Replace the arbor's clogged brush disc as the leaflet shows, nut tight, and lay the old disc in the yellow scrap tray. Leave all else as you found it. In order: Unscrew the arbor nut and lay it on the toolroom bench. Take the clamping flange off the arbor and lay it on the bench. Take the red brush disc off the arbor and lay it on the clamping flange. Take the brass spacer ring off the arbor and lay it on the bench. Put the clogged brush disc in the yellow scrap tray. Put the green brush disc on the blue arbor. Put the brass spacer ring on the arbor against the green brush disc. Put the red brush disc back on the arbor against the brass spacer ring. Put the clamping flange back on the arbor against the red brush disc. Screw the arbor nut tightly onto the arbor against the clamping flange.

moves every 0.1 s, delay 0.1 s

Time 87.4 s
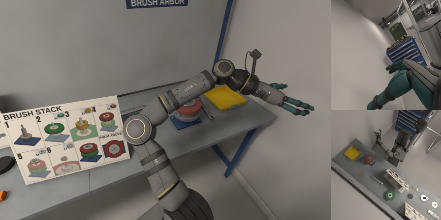C541 R593562335598518512510512401080t513490603i518589604m503589605e480587325 E464541

hold
E510500
E534501
E568502
E603503
E628504
E640504
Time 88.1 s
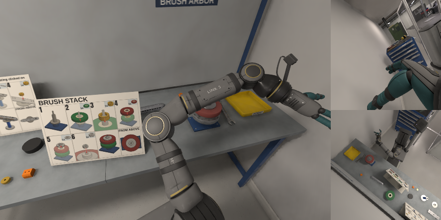C542 R612562314598518492490512401080t513490603i518589604m503589605e500586327 E476541

E634504
E612504
E576503
hold
hold
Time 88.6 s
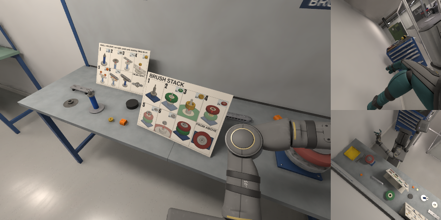C543 R641562232575518436434512426080t513490603i518589604m503589605e557586308 E512543

hold
hold
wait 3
Rm500498500
Ri498500500m500483498
Ri496500500m500460486
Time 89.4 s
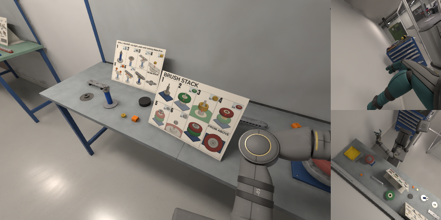C543 R641562223571518432430512430080t513490603i517589604m503584605e562586305 E516543

Ri496500500m501453466
Ri497500500m502467462
Rm502487472
Rm501497488
hold
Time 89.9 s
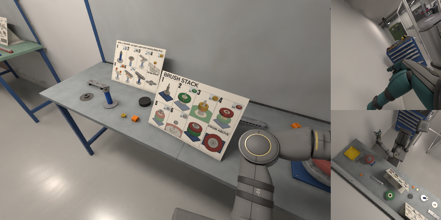C543 R641562223571518432430512430061t513490603i513589604m505537565e562586305 E516543

Rt500501500i500499500m500500499
R503517501504498507500t500506501i500494501
R507541503508495516500t500511501i500489501
R511563504513492524500t500515501i500485501
R513572504515490527500t500513500i500487500
R513574504516490528500t500512500i500488500
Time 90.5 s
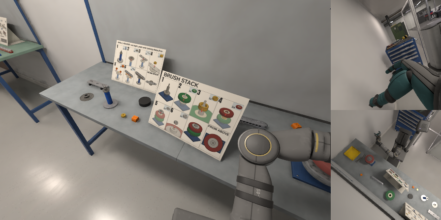C543 R642573224570533437432507427044t513500605i513577605m505537563e560584304 E516543

R514574505515490528500t500506500i500495500
R513573505515490528500t500502500i500499500
R513572507515489528500t500511499i500490499m500500498
R508567515516487527500t500502500i500498500m500500499
R502561527517484526500t500508499i500491499
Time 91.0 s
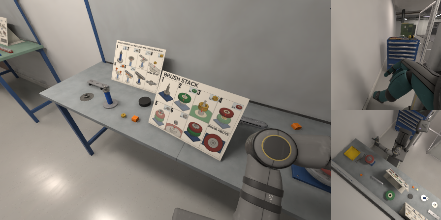C543 R648607227555572458442497418026t513512604i513566605m505537562e563578299 E516543

R495553541518480524500t500497500i500504500m500500501
R489547551518477523500e488476483
R486543557518476522500
R485542559518475522500
R484538560518475521500
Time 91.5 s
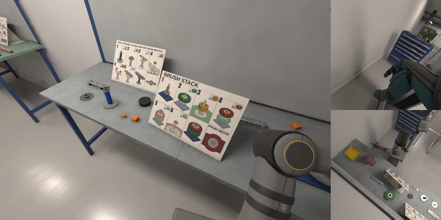C543 R645631245531595492469502405025t513513604i513565605m505537562e562570293 E516543

R483532560518473520500
R478519562517472517500
R473504563516470513500
R468492564515469510500
R465485564515468508500
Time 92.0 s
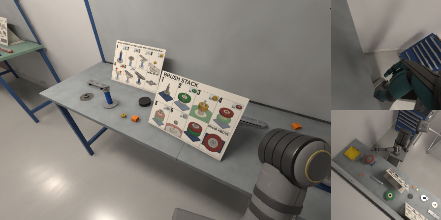C543 R635643272500597523505523403026t513513604i513566605m505537562e558562286 E516543

R464483564514467507500
R464482565514467506500
R462479561513466504500
R458474555511466502500
R452467547509465498500
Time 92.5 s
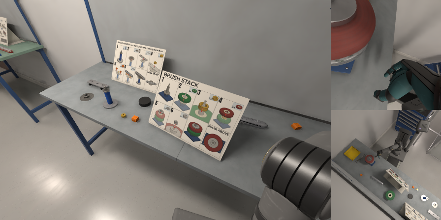C543 R619636300476590536546543423026t513513604i513566605m505537562e550554272 E516543

R448463541508465495500
R446460537507464493500e528496426
R445459535507464492500
R444459533506464491500
R442462530504464489500
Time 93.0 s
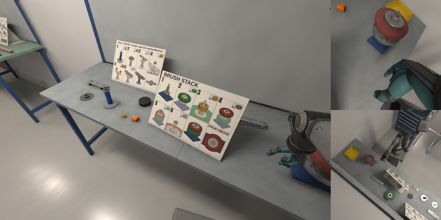C543 R594619320464589529584544468026t513513604i513566605m505537562e557550241 E516543

R440468523501464486500
R438474516498465483500e507503490
R435479509496465480500
R435481505495466478500
R434483503495466477500
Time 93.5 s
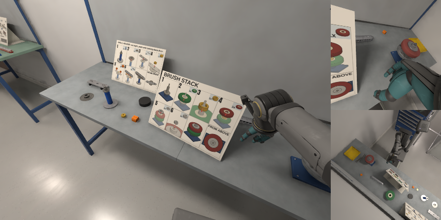C543 R570607327473596513596525512026t513513604i513566605m505537562e559551237 E516543

R434484502494466478500
R450488502495474483500
R472493501497485491500
hold
R500500500500499500500
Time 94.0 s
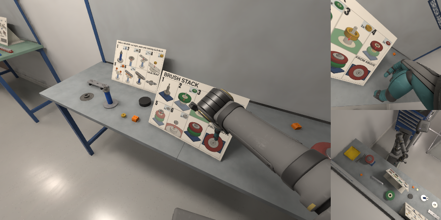C543 R547601328500600500586500552026t513513604i513566605m505537562e557550240 E516543

hold
hold
B500497499
B498489496
B497478493
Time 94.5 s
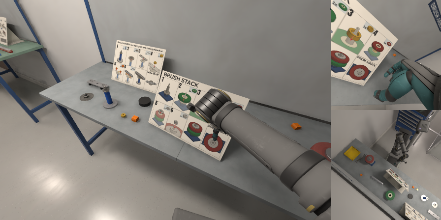C543 R547601328500600500585500552026t513513604i513566605m505537562e557550240 E516543

B495466489
R503499500 B494456486
B492448483
B490441480
B489434478
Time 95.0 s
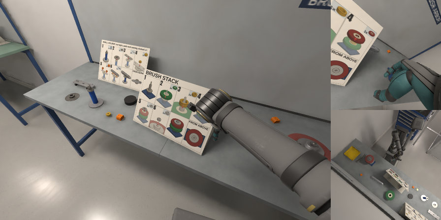C543 R547601328500600500585500552026t513513604i513566605m505537562e554550241 E516543

B489429477
B489427476
B488427476
B488428476
B489430477
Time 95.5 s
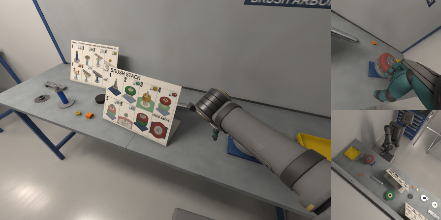C543 R547601328500600500585500552026t513513604i513566605m505537562e557550240 E516543

B490435478
B491441481
B492449483
B493458486
B495469489
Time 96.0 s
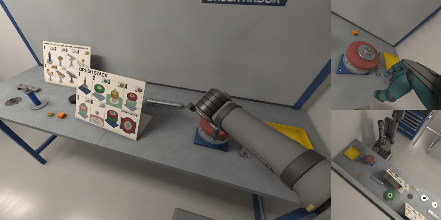C543 R547601328500600500585500552026t513513604i513566605m505537562e556550240 E516543

B497479493
hold
hold
hold
hold
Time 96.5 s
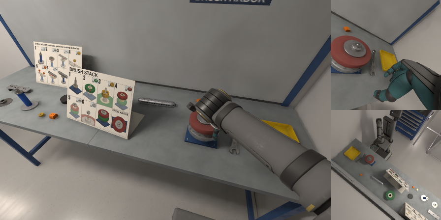C543 R547601328500600500585500552026t513513604i513566605m505537562e557550240 E516543

hold
R496492520502500492500
R491485540504500485500
R487489558503499483500
R489501563500499488500
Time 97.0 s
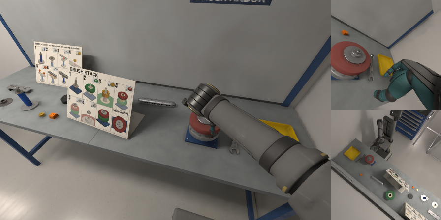C543 R545598336511599502585490552026t513513604i513566605m505537562e552549244 E516543

R496514563498498496500
R503521562498499504500
R514521558499500512500
R521517552500502517500
R519510536501502514500
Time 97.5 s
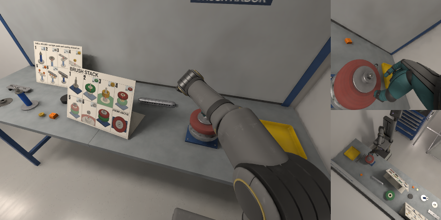C543 R545604361510599499584492553026t513513604i513566605m505537562e536552267 E516543

hold
R504501505502500503500
hold
hold
R498504498500491500500t500503500i500498500
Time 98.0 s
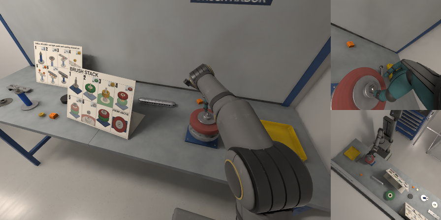C543 R548606368500600500586500552026t513513604i513566605m505537562e535555274 E516543

R496509497500482500500t500504500i500497500
R495513496500479500500t501517497i501484497m500500498
R497514497500484500500t500502500i500497500m499500500
R499515498500491500500t501512498i501489498m500500499
R500514499t499494501i499506501m500500501
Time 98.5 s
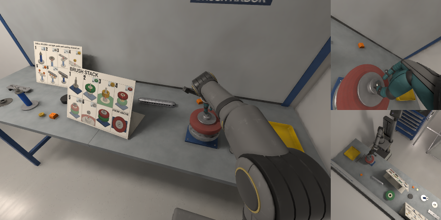C543 R547611367500600500573500569012t513522603i513557604m505537562e538553270 E516543

R501510500i499505501
hold
R501501500
hold
hold
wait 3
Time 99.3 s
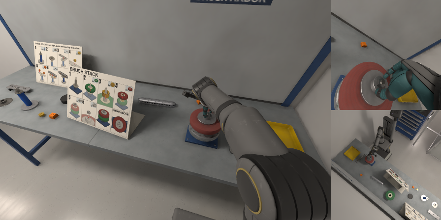C543 R547614367500600500571500570019t512517604i513561605m505537562e538553269 E516543

R502499500
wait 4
R501500500500499500500t500505500i500495500
R500500500500498500500t500511500i500490500
R500500500500497500500t500511500i500489500
R500500500500497501500t501503499i501497499
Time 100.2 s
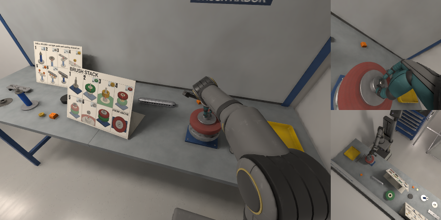C543 R547614367500600500571500571013t512521604i513557605m505537562e538553269 E516543

Rt501510497i502490496m500500498
R500500501500498500500t502519493i503481492m500500497
R500500501500497500500t503522491i504477490
R500500501500494500500i504478491m500500497
R500500500500482500500t503522491i504478491
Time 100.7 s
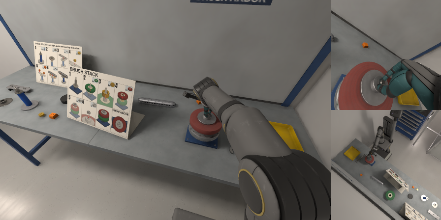C543 R547614367500600500568500573005t513527604i513552604m505537560e538553269 E516543

R500500500500468500500m500500497
R500500500500456500500
R500500500500452501500
R500500501500451500500i503477490m500500498
R500500500500451500500
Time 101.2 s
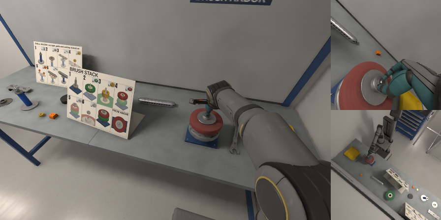C543 R546614367500600500529500596005t512528603i514553605m505537556e543551264 E516543

R500500500500451500500
R500500500500451501500m500500498
R500500500501451501500
R499500500501453501500
R499500500501467500500
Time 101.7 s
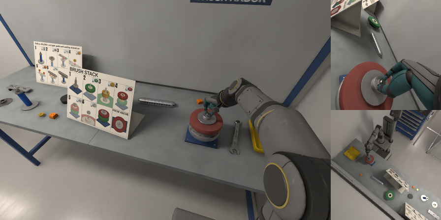C543 R547614367500600500459500591005t512527603i513553605m505537554e547552269 E516543

R499500500500482500500
hold
hold
hold
R500500500500500500500
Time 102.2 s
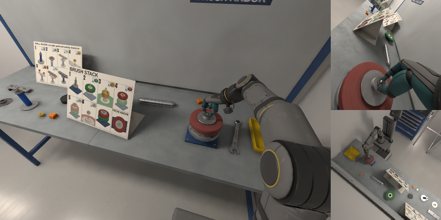C543 R547614367500600500434499575005t512527603i513552605m505537553e549554274 E516543

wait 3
Rt503519493i503481492m500501499
R500500499499499500500t501508498i501492498m500501500
R500500499499498500500t500499500i500501500m500499500
R500501498t500499500i500501500m500499501
R501501496500503499500t500499500i500501500
R502500495500510499500t500498500i500502500
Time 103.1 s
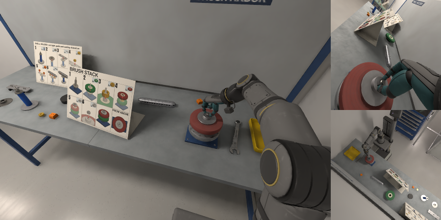C543 R546614367499600500432500573008t512525604i513554605m506537553e550554274 E516543

R503500493500516500500t500495500i500504500
R503500492500519500500t501489500i501510500m500500504
R504500490500520500500t501485500i501517499m500500505
R504500489500520500500t501482501i501522499m500500505
R504500490500520500500t500483500i501522498m500500505
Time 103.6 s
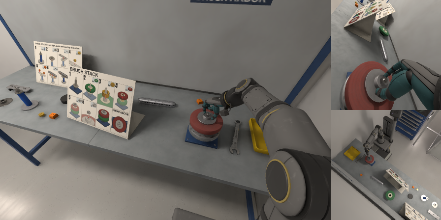C543 R547614363500600500452500588028t512513604i513570605m505537558e548551266 E516543

R503499490500519500500t500488500i500508500
R498499489500514500500i499499501
R495499487i499495501m500500501
R494500485
R499500485
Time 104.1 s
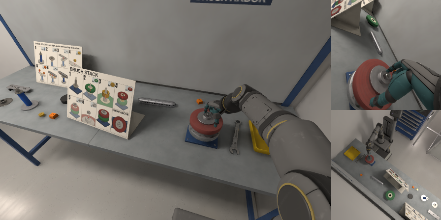C543 R547614359500600500471499596049t512498604i513583605m505536562e547550259 E516543

R505500486i500495501
R511500489i500494501
R515500494
R517500501i499495501
R515499508
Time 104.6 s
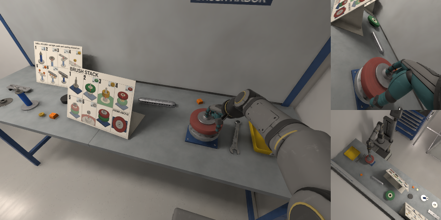C543 R549614354500600500471500596047t512498604i514580605m505536562e547549254 E516543

R511500513i498500500
R503500514i499502500
R497500515i499505499
R490500512i499509499
R485500508i501510498
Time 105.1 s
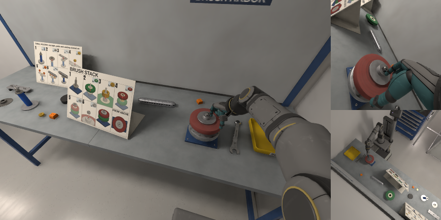C543 R552614358500600500472500596044t513498604i512573606m505536562e547550259 E516543

R483500500i502511498
R482500494i504508499
R489500488
R497500485i503497501
R505499487i500495501
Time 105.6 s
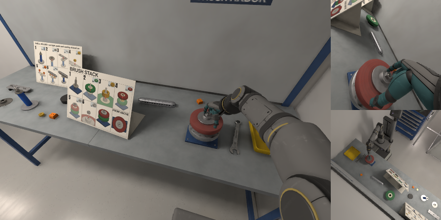C543 R547614358500600500472500596051t513498604i513587604m505536562e547549258 E516543

R510500489i499495501
R514500495i498495501
R516500501
R515499508i497497500
R512500513i497500499
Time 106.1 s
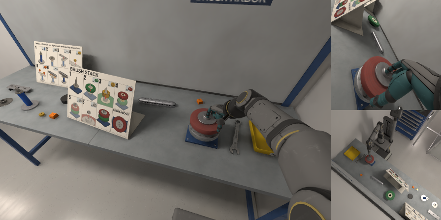C543 R550614354500600500471500596047t513498604i514579606m505536562e547549255 E516543

R504500515i498503499
R497500515i499504499
R490500511i500506499
R485500507i501508499
R483500500i502508499
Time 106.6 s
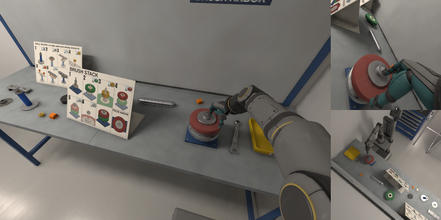C543 R551614359500600500472500596046t513498604i510577605m505536562e547550260 E516543

R483500494i504505500
R489499488
R496500485i503497501
R504499486i502496501
R510500489i501496501
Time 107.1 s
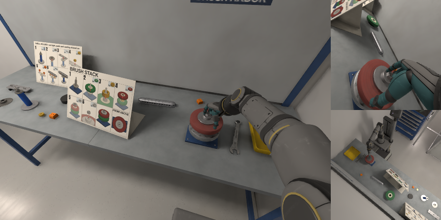C543 R546614357500600500472500596050t512498604i514585605m505536562e547549257 E516543

R515499495i499496501
R516499501
R514499508
R512500513
R504500515i497503499
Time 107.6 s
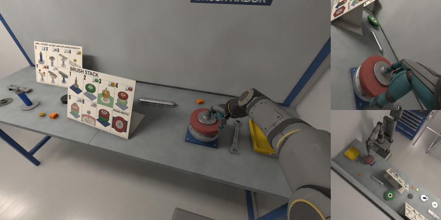C543 R552614355500600500471500596046t513498604i514577606m505536562e547549257 E516543

R497500516i497506499
R490500513i498509498
R485500509i500510498
R487500504i502509498
Ri503506499
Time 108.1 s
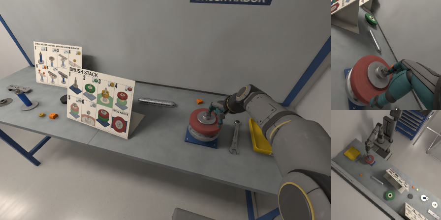C543 R551614360500600500472500596048t513498604i509580605m505536562e547550260 E516543

Ri503501500
R500499500i502499501
Ri501497501
R500499500i501496501
R497499497i500496501
R494499493i499496501
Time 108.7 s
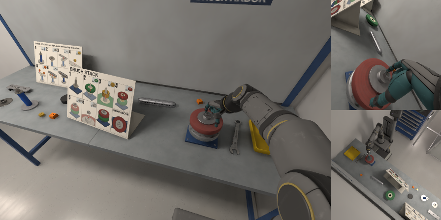C543 R548614360500600500471500596050t512498604i513584605m505536562e547550260 E516543

R494499488i499496501
R498500486i499495501
R505500486i500494501
R510500488i500493501
R515499494
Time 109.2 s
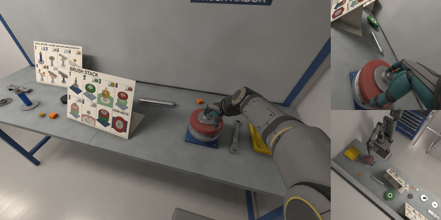C543 R547613355500600500471500596049t513498604i513583605m505536562e547549255 E516543

R517499500i499496500
R515499508i498499500
R510500512i499502500
R503500515i500504500
R497500515i500506499
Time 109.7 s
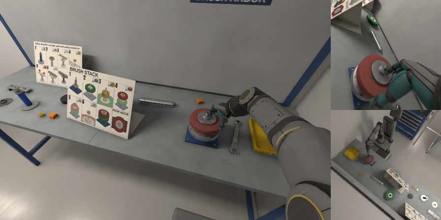C543 R552613356500600500471500596045t513498604i512575606m505536562e547549257 E516543

R490500512i501507499
R484500507
R483499500i502508499
R484499493i504504499
R491499487
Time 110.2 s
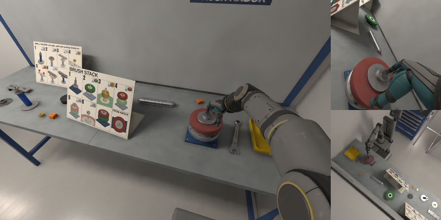C543 R548613359500600500472500596051t513498604i512586604m505536562e547550259 E516543

R497500485i502498500
R504500487i499496501
R510500489
R515499495
R517499501i498497501
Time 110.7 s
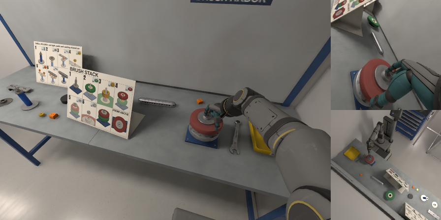C543 R547613355500600501471499596049t512498604i514583605m505536562e547549255 E516543

R516499508
R512500513i497500500
R504500516i498503499
R497500516
R490500513i499508498
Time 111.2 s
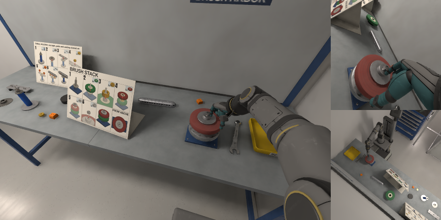C543 R552613357500600500471500596044t513498604i513574607m505536562e547549258 E516543

R485500508i500510498
R483500500i501510498
R483499493i503507499
R490499487
R497499486i503498501
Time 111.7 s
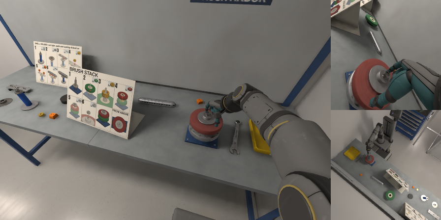C543 R547613358500600500472500596051t513498604i512586604m505536562e547549257 E516543

R505500487i501496501
R510500490i500494501
R515499495i499494501
R516499501
R516499507i498496501
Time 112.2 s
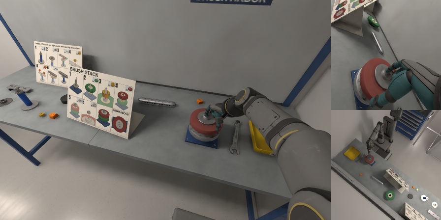C543 R548613354500600500471500596048t512498604i515582605m505536562e547549254 E516543

R512500513
R504500516i497502500
R497500516i497506499
R490500512i499507499
R485499507i501509499
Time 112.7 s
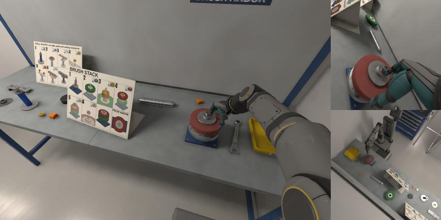C543 R552613358500600500471500596044t513498604i511573606m505536562e547550259 E516543

R483500500i502510498
R483500493i503507499
R490500488i504501500
R497499485i503497501
R505499487i501496501
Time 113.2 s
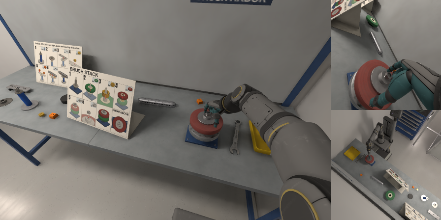C543 R547613358500600500472500596051t513498604i512586604m505536562e547549258 E516543

R510500489i499495501
R515500495i499495501
R516500501
R515500508
R511500513i497500500
